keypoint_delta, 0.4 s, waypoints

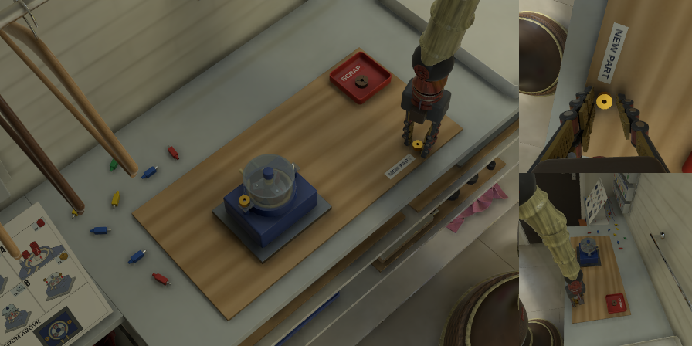R 257 1533 1054, -1 100 -1, -87 -1 50, 32. Camera 1563, -5 84 54, 100 7 0

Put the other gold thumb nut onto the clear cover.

R502503500481500507511499491
